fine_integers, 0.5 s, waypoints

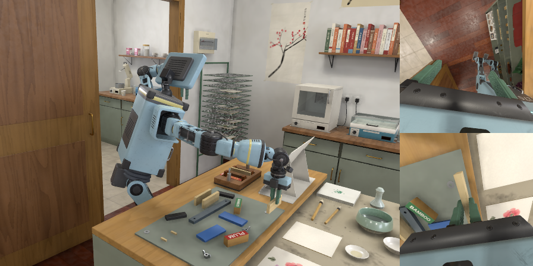R 407 -736 98, -1 0 -100, 55 -84 0, 13. L 305 373 402, 0 0 -100, 0 -100 0, 110. Base. Camera -364 -1817 742, 33 91 -26, 94 -33 4
40664,-73598,9846,30106,8930,-138,1317,30466,37282,40165,31410,0,14,11000,0,0,0

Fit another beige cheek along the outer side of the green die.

39057,-56698,14182,31219,3651,113,835,30464,37291,40169,31408,0,18,11000,-7,-5,0
